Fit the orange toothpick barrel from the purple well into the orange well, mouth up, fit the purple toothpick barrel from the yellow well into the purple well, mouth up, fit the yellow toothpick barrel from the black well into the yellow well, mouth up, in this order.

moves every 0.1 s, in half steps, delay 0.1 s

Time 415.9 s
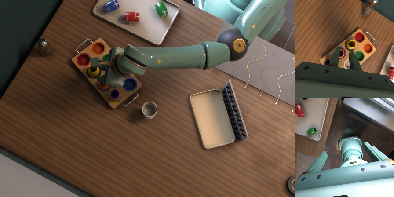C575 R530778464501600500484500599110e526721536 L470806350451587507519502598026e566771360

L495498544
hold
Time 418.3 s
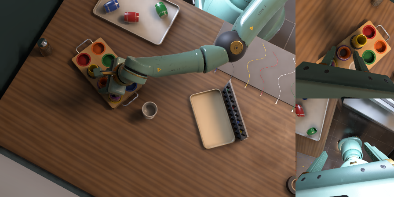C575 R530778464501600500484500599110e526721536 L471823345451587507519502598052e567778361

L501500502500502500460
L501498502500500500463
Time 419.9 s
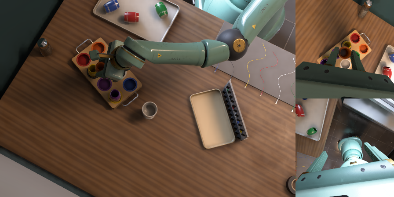C575 R530778464501600500484500599110e526721536 L469805356451587507519503598037e566772360

L485500594e488502510
L487506587
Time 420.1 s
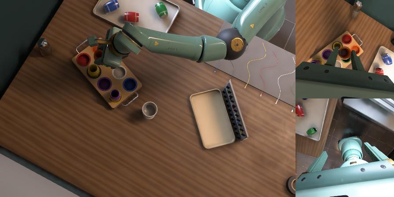C575 R530778464501600500484500599110e526721536 L467805366451587507519503598037e565772361

L490516574
L495532546
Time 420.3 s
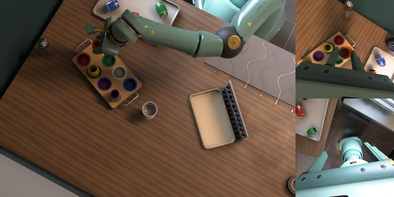C575 R530778464501600500484500599110e526721536 L466806374451587507519503598037e563773363

L498546520
L501546504
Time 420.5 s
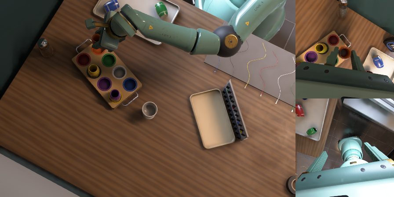C575 R530778464501600500484500599110e526721536 L466811377451587507519503598037e563776364

L501538502
L501522502
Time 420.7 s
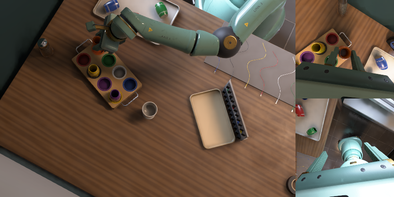C575 R530778464501600500484500599110e526721536 L466816377451587507519502598037e564778364

hold
hold
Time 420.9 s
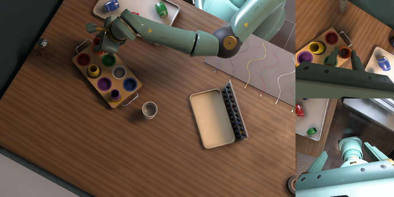C575 R530778464501600500484500599110e526721536 L466817377451587507519503598037e564778364

hold
L502500499
L499504498
L499508498
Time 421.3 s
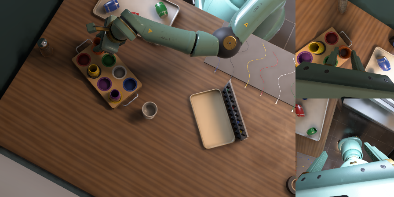C575 R530778464501600500484500599110e526721536 L466817377451587507519503598037e563778364

L500510500
L500508500
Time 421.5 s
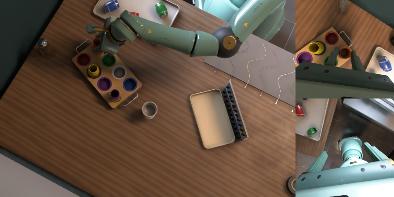C575 R530778464501600500484500599110e526721536 L465818377451587507519503598037e563779365

L500508500
L502508499
